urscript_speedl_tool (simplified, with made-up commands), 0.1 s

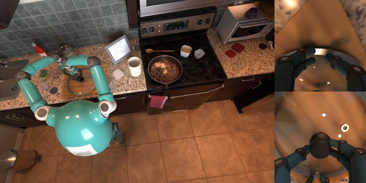R -644 1049 680, 1 100 -1, -46 0 -89, 34, tips 0 -27 145, 12 24 146, -12 25 146. L -767 1094 766, 15 98 -10, 56 0 83, 20, tips 0 19 146, 12 -18 146, -12 -18 147. Base. Camera 1124, -7 90 43, 100 8 0

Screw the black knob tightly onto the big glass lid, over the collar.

right: speedl(in_tool([0.000, 0.000, 0.000, 0.00, 0.00, 0.00]), a=5)
right: rq_move(217)
right: set_thumb([0.000, -0.044, 0.025])
right: set_index([0.000, 0.045, 0.020])
right: set_middle([0.000, 0.044, 0.020])
left: speedl(in_tool([0.000, 0.000, 0.000, 0.00, 0.00, 0.00]), a=5)
left: rq_move(212)
left: set_thumb([0.000, 0.000, 0.000])
left: set_index([0.000, 0.000, 0.000])
left: set_middle([0.000, 0.000, 0.000])
set_base([0.000, 0.000, 0.00])
